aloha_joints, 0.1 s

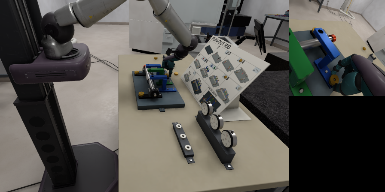R joints 14 64 24 71 14 62 -119, 579 92 913, -1 -1 -100, -34 94 -1, 6, tips 6 31 126, 26 62 126, 7 44 75, -9 40 68, -20 39 62. Torso joints 775. Base. Camera 240 -740 1331, 20 81 -55, 98 -22 4
[0.239, 1.113, 0.411, 1.235, 0.249, 1.085, -2.069, 0.07, 0.006, 0.031, 0.126, 0.026, 0.062, 0.126, 0.007, 0.044, 0.075, -0.009, 0.040, 0.068, -0.020, 0.039, 0.062, 0.775, 0.000, 0.000, 0.000]

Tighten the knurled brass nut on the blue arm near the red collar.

[0.240, 1.112, 0.410, 1.237, 0.248, 1.083, -2.070, 0.00, 0.019, 0.047, 0.120, 0.020, 0.046, 0.119, 0.007, 0.044, 0.075, -0.009, 0.040, 0.067, -0.020, 0.039, 0.061, 0.775, 0.000, 0.000, 0.000]
